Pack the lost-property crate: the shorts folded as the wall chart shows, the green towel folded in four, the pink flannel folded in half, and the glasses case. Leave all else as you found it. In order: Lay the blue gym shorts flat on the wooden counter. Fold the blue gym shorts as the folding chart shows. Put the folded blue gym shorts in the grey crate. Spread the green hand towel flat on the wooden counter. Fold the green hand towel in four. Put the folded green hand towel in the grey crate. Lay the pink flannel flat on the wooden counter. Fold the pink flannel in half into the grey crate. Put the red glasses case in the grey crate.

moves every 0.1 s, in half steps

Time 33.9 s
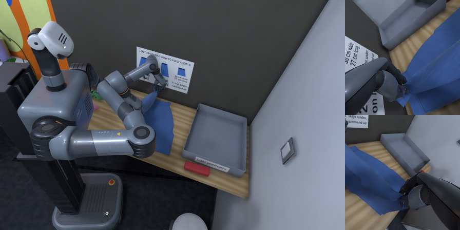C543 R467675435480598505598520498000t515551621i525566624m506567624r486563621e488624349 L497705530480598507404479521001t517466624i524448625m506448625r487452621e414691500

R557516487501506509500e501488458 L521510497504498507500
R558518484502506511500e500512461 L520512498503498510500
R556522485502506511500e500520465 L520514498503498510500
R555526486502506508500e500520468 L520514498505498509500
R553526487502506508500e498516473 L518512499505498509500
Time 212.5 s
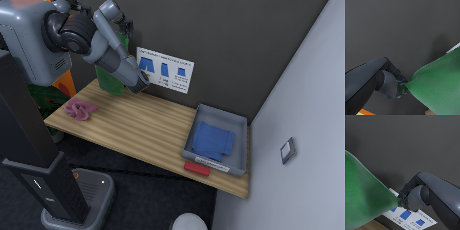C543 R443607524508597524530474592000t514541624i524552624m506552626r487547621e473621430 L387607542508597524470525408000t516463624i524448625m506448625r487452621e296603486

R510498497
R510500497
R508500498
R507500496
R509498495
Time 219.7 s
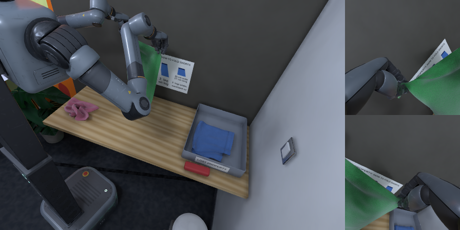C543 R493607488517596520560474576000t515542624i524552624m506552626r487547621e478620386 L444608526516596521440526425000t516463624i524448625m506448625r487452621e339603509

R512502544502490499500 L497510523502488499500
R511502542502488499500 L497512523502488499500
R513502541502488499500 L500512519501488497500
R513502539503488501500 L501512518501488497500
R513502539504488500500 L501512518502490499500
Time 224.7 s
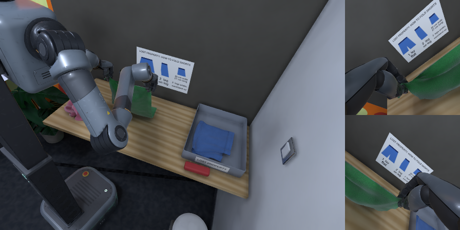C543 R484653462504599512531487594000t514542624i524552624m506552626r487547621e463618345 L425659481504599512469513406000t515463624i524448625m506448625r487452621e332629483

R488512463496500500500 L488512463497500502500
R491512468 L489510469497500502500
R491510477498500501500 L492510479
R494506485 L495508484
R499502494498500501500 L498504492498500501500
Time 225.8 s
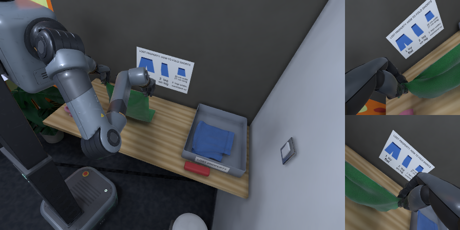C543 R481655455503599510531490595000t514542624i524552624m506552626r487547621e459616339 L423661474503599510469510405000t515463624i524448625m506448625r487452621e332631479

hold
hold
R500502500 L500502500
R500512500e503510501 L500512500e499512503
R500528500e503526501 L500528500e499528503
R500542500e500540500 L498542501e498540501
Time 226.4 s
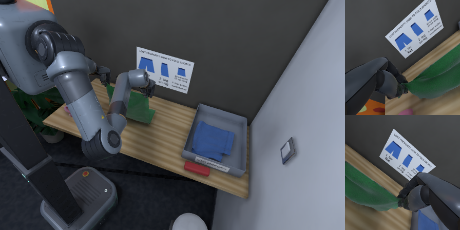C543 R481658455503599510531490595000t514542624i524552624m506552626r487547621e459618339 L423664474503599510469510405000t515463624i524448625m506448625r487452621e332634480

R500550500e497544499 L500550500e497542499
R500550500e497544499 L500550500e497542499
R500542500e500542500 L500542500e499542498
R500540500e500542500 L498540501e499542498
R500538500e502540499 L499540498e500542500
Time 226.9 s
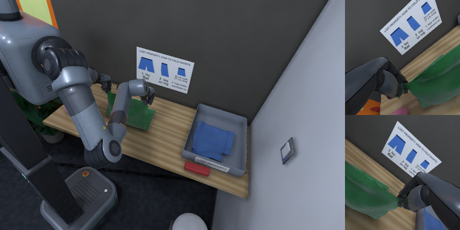C543 R481671455503599510531490595000t514542624i524552624m506552626r487547621e459630339 L423677475503599510469510405000t515463624i524448625m506448625r487452621e331645479

R500540500e502540499 L500540500e501542502
R500542500e500542500 L500542500e500542500
R500542500e500542500 L500542500e500542500
R500534500e503540501 L500534500e501540502
R500518500e504530500 L500520500e502534503
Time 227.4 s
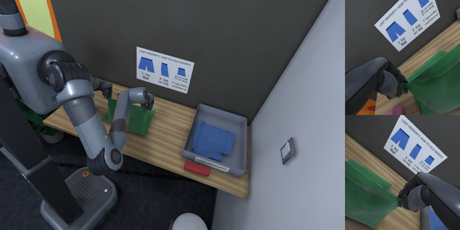C543 R481682455503599510531490595000t514542624i524552624m506552626r487547621e459641339 L423688474503599510469510405000t515463624i524448625m506448625r487452621e331657480

hold
hold
hold
hold
hold
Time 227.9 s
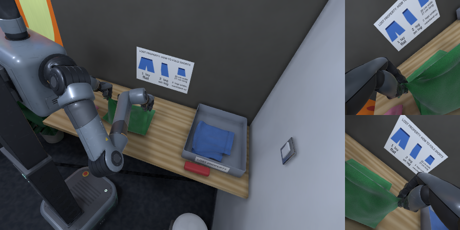C543 R481682455503599510531490595000t514542624i524552624m506552626r487547621e459643339 L423688474503599510469510405000t515463624i524448625m506448625r487452621e332658480

hold
hold
hold
hold
hold
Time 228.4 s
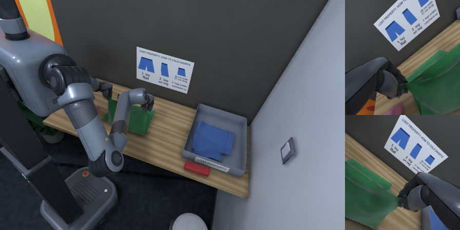C543 R481683455503599510531490595000t514542624i524552624m506552626r487547621e459643339 L423688474503599510469510405000t515463624i524448625m506448625r487452621e332658480

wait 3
R500504504 L500502504
R502506511497498499500 L501504509497498499500
R504508519 L503506517
R506512526497500502500 L503510521497498502500
R507516531497500502500 L504514526497500502500
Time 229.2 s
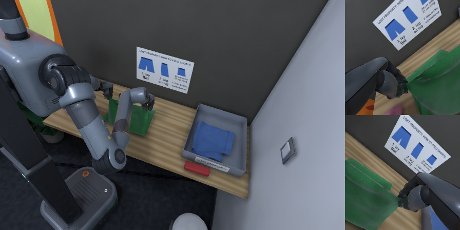C543 R482685459503600508530492595000t514542624i524552624m506552626r487547621e462645343 L423690477502600508470508405000t515463624i524448625m506448625r487452621e331658480

R508518533496498500500 L506516529496500500500
R506518534496498500500 L506516529496498500500
R506518534494498501500 L506516526494498501500
R508520533 L506516526494498501500
R508520533497498502500 L505516527
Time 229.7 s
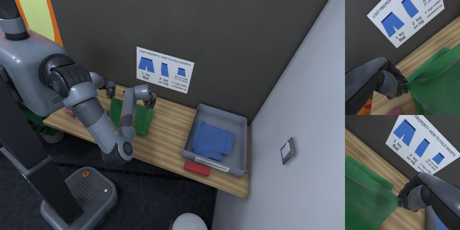C543 R484690468502600503529496596000t514542624i524552624m506552626r487547621e466648354 L425694485501600503471503404000t515463624i524448625m506448625r487452621e330657481

R506520534495498503500 L505516527496498500500e500494512
R508520533 L504518526494498501500
R507522531496498500500 L504518526
R506522529494498501500 L505520525496500500500
R506522529 L504520523494498501500
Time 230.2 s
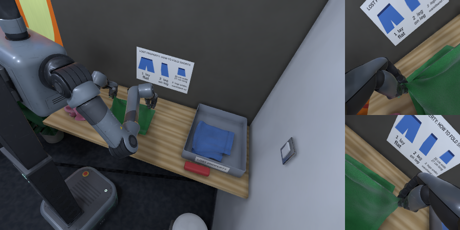C543 R486696476500600498528502596000t514542624i524552624m506552626r487547621e469651364 L426700492500600499472499404000t515463624i524448625m506448625r487452621e330656484

R507522531496500500500 L504518523494498501500
R507522531494498501500 L504520523496498500500
R507522531494498501500 L503520524497498502500
R506524529 L504520523494498501500
R506524529497498502500 L503520521494500501500
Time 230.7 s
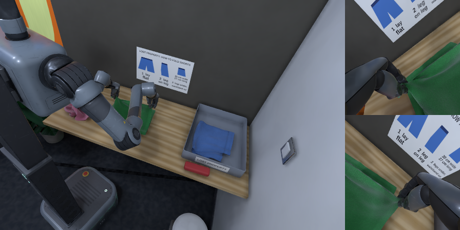C543 R488702485499600494527507596000t514542624i524552624m506553626r487547621e471653375 L427705498499600494474494404000t515463624i524448625m506448625r487452621e331656484

R507524531494498501500 L503520521494500501500
R504526530494498501500 L503522521494498501500
R506528529494500501500 L503522521494498501500
R506528529496500500500 L503522521496498500500
R505526527496498500500 L502524520496498500500e507494508
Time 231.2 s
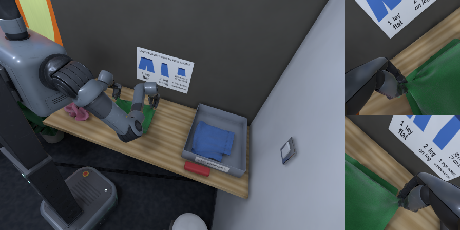C543 R489709493497599488525512596000t514542624i524552624m506553626r487547621e471653386 L428711503498599489475488404000t515463624i524448625m506448625r487452621e333656485

R505526525495498503500 L501524518494498501500
R504528523495498503500 L503524517494500501500
R504530523496498500500 L504526519494500501500
R503532521496498500500 L503528517494498501500
R502532520494498501500 L502528515494498501500
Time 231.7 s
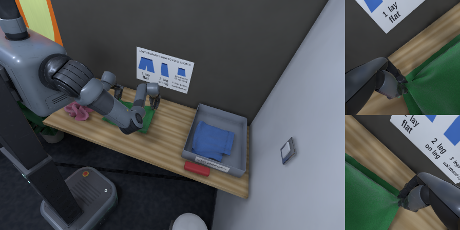C543 R490717499496598483523518596000t514542624i524552624m506553626r487547621e470652396 L429718508496598483476483404000t515463624i524448625m506448625r487452621e335655486

R503532517492500502500 L501530513492498502500
R503532517492500502500 L501532513492498502500
R502532515494498501500 L502530511494498501500
R500528512494498501500 L503526510494498501500
R500522507496498500500 L501518506
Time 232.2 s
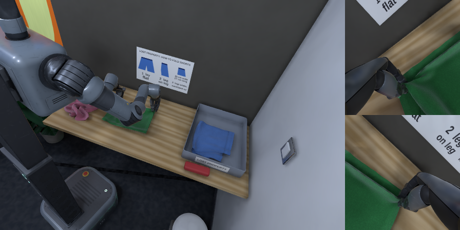C543 R491726503494597476522525594000t514542624i524552624m506553626r487547621e468651407 L430726511495597476479476405000t515463624i524448625m506448625r487452621e339655486

R500514504497500499500 L500512504497500499500
R501506502
R500502500 L500502500
hold
hold
hold
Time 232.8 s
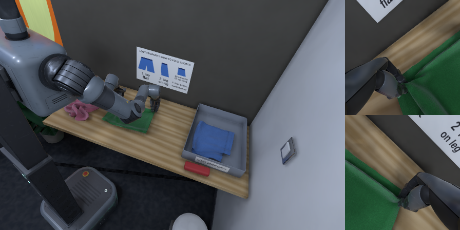C543 R491728503495597475522526594000t514542624i524552624m506553626r487547621e467650409 L430728511495597475478475406000t515463624i524448625m506448625r487452621e340655485

L500500500498500501500
hold
R501500502 L498500501
R500502504 L498502504
R500502507 L500502507
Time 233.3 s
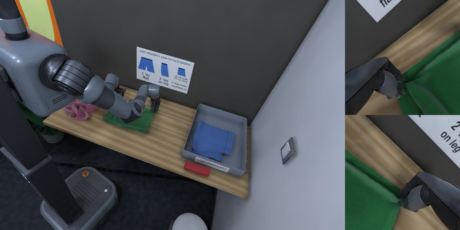C543 R491728504495597475522526594000t514542624i524552624m506553626r487547621e467650410 L430729512495597475479474406000t515463624i524448625m506448625r487452621e340655486

R502502508 L502502511
R504504511 L500504512
R503504512 L500504512
R501504513 L499504514
R503504512 L499504514
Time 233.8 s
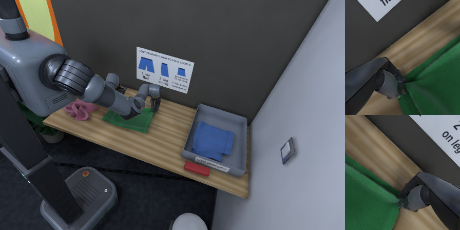C543 R492729507494597475522526594000t514542624i524552624m506553626r487547621e466649414 L430730515495597475479474406000t515463624i524448625m506448625r487452621e341654486

R503504512 L500504512
R502504511 L502504511
R502502508 L501502509
R502502503 L500502504
hold
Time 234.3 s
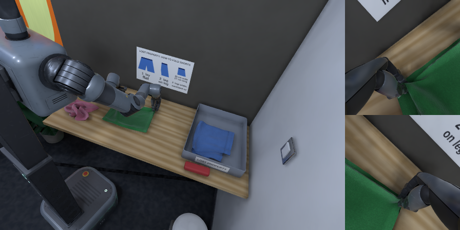C543 R492730509495597475522526594000t514542624i524552624m506553626r487547621e465647418 L430731518495597475478474406000t515463624i524448625m506448625r487452621e342654487

R500500500 L498500501
hold
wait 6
Rt507534482i499483491m500488493r500503500 Lt507463481i498521490m500510494r500497501
Rt504511494i500501498m500504498r499510501 Lt503486494i500498500m500494499r499491501
Rt502482500i502517501m500518500r498527501 Lt502514499i502479500m500481500r498474501
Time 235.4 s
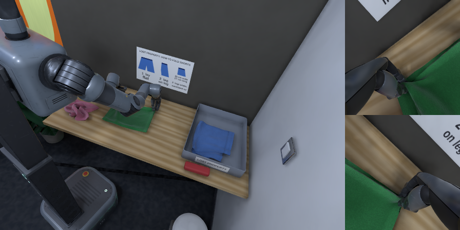C543 R492730509495597475522526594000t515542623i524555624m506557626r487554622e465647418 L430730518495597475479474406001t515462623i524445626m506444625r487446622e342654487

Rt502470500i502526500m500521499r497529501 Lt501526500i503472500m500477500r497470501
Rt502466500i502526500m500517498r498519499 Lt501530500i502477498m500482499r498480499
Rt501482500i501515500m500513499r499509498 Lt500516500i501487498m500487499r499490499
Rt500495500i500505500r500504499 L499500498i500496499
Lt500499500
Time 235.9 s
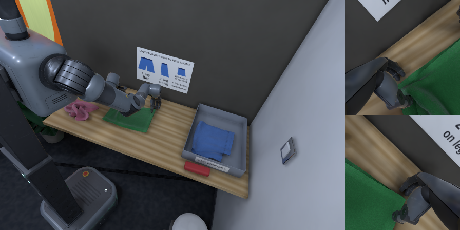C543 R492730509495597475522526594053t517511623i527582625m506581625r484580621e465647418 L430731518495597475479474406054t517489623i527419624m506419624r484419621e342654487

Ri500499500
L500500500
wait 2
R500494500 L500492500
R500486500 L500486500
R501476502 L501478502e493492511
R501468502 L501470502
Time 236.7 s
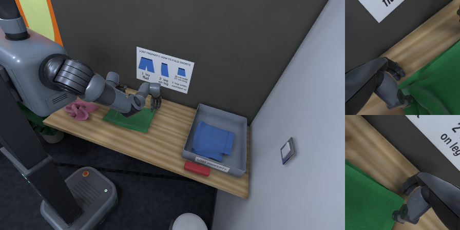C543 R493728509495597475522526594052t517512624i527581625m506581625r484581621e466647417 L430728518495597475479474406052t517487623i527419624m506419624r484419621e341653488

R499462503 L501462502
R499458503 L499458503
R501456502 L501454502
R501456502 L500456500
R502460503 L501460502
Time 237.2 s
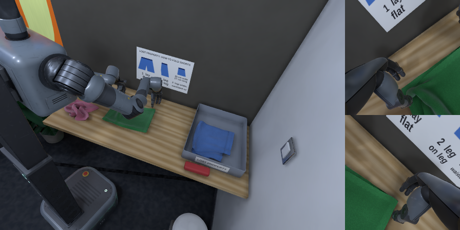C543 R493716510495597475522526594052t517512624i527581625m506581625r484581621e469647414 L430717518495597475479474406052t517487623i527419624m506419624r484419621e339652490

R502466503 L501466502
R499474503 L501474502
R500482500 L501482502
R500492500 L500490500
hold
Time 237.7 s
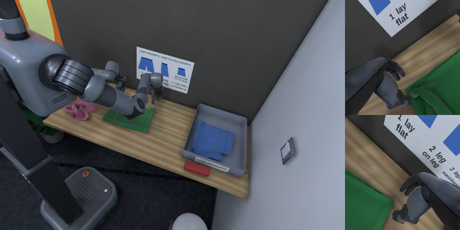C543 R493710510495597475522526594052t517512624i527581625m506581625r484581621e471646413 L430711519495597475478474406052t517487623i527419624m506419624r484419621e338651491

hold
R500498500
Rt500498500i500503500m500503500r500503500 Lt500503500i500498500m500498500r500497500
R499498494500502500500 L501500502502504499500
R495498484502506499500i500502500m500502500 L503500501502510499500
R492498475503512498500 L504498502503516498500
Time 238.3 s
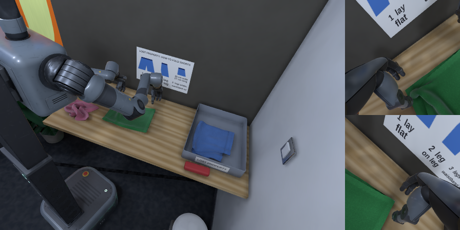C543 R493710510494597475523526594056t517511624i527583625m506584625r484583621e471647411 L430711519495597475476475406056t517490623i527417624m506417624r484417621e338651492

R488498468503516498500 L505496504503520498500e490488515
R486498460505520497500 L506496506505524497500
R483498456505522497500e496520442 L510496506505528497500
R482498457505522497500 L510496506505530497500
R482498457505522497500 L511498503505530497500
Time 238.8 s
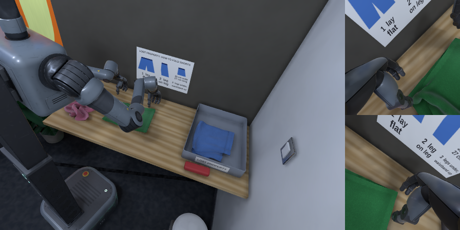C543 R488709499493598482541520589056t517510624i527583625m506584625r484584621e470653397 L432710521492598482453480414057t517490623i527417624m506417624r484416621e336647495

R482500457505524497500 L511500503505530497500
R481500460505524497500 L511498503505530497500
R480500463505522497500 L513498502506528494500
R480500466505522497500 L513498499506528494500
R480500466504522495500 L513500499505530497500
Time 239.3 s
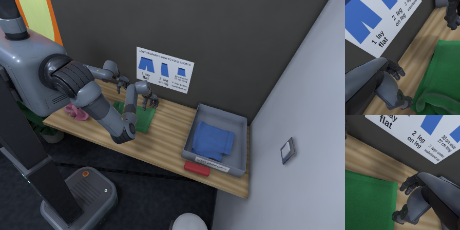C543 R483709489492599489560514579056t517510624i527583625m506584625r484584621e463658384 L436710521492599489431487429057t517490623i527417624m506417624r484416621e334645497

R481500467504522495500 L513500499505530497500
R479500468505522497500 L512500497505530497500
R480500470503522498500 L513500495505528497500
R479502473502524496500 L514500496502528496500
R478504474501526497500 L516502495501530497500
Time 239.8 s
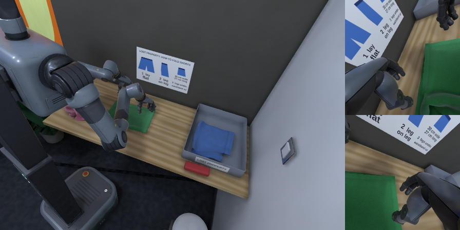C543 R479709481493600494574509566056t517510624i527583625m506584625r484584621e455661377 L439710521493600496415491448057t517490623i527417624m506417624r484416621e334642500

R476506475501526497500 L516506495501532497500e508480518
R475508478501524497500 L518508494501530497500
R473512479501524497500 L519510493499530498500
R472514480501526497500 L521512492499530498500
R470516481500526496500e471508498 L521516492501530497500
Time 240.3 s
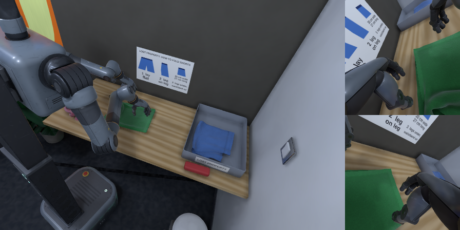C543 R472711475495600497588506547056t517510624i527583625m506584625r484584621e446664374 L444712519494600498404494474057t517490623i527417624m506417624r484416621e338638504

R467518480498526497500 L522518490500530496500
R465520484501524497500 L523520489498530497500
R466522485501524497500 L524522490499530498500
R464524486501526497500 L526524489501530497500
R461524488501526497500 L527524486501530497500
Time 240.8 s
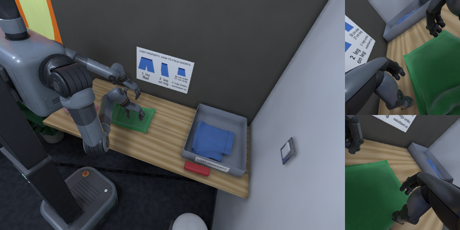C543 R463716471497600499597503524056t517510624i527583625m506584625r484584621e437666374 L450717517497600499400497502057t517490623i527417624m506417624r484416621e348635505

R461526488501526497500e481504511 L527524486499530498500
R462526490501524497500e499502514 L527524486499530498500
R466524494501522497500e505500516 L525524487501528497500
R469522495499520498500e504500519 L522522487501524497500
R477516497499514498500e497500515 L517516490499518498500
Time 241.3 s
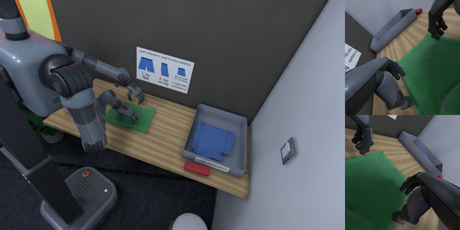C543 R453723468499600500600501502056t517510624i527583625m506584625r484584621e435667378 L457724513499600500404499528057t517490623i527417624m506417624r484416621e361634501

R485510497500510500500e492502510 L512510493500514500500
R490504499 L504506495
hold
R500500500 L500500500
hold
hold
